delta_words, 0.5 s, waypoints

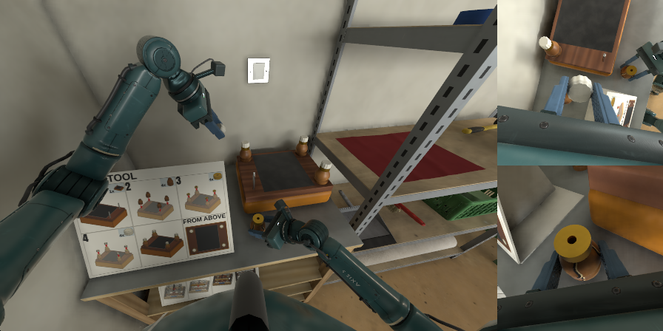R 30 535 324, -67 57 47, 57 0 82, 53. L -85 217 432, 38 86 33, 21 27 -94, 35. Base. Head 0 39. Camera 563, 0 63 78, 100 0 0

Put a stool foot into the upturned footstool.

R tipaway 0 open 19 L right 1 near 1 tipleft 1 close 14 B500500500 E501500
